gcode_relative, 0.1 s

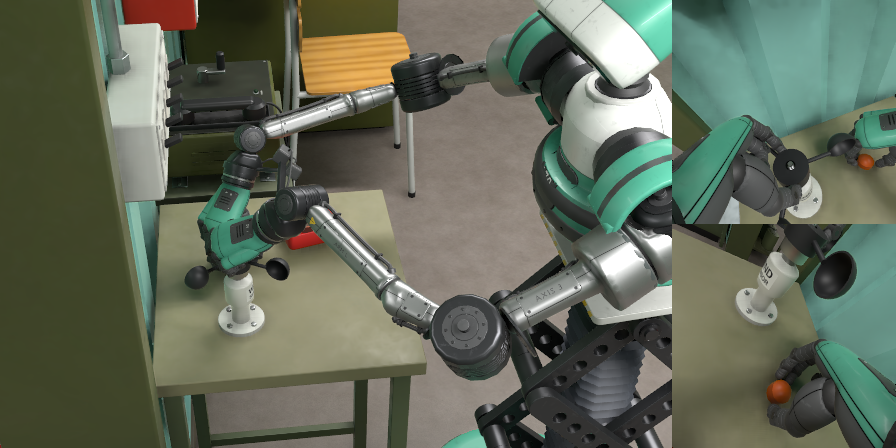R 592 -259 17, -1 0 -100, 59 81 -1, 32, tips 15 24 124, 24 71 125, 6 71 125, -10 40 66, -21 39 59. L 587 -100 147, -1 -40 -91, -100 1 1, 25, tips 15 -20 124, 15 -75 125, 6 -46 62, -10 -44 56, -23 -42 51. Base. Camera 588 1137 1176, -10 -78 -62, -99 14 0

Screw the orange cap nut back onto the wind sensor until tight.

T1 G91 G1 X0.0 Y0.0 Z0.0 A0.0 B0.0 C0.0 S24.4
T1 M100 (thumb) -0.4 -4.7 1.8
T1 M100 (index) 0.5 1.2 0.5
T1 M100 (middle) 0.0 0.5 1.0
T1 M100 (little) -0.2 0.1 1.3
T2 G91 G1 X0.2 Y0.1 Z-3.0 A0.0 B0.0 C0.0 S10.3
T2 M100 (thumb) -0.6 -2.9 -1.0
T2 M100 (index) 0.2 2.8 -0.6
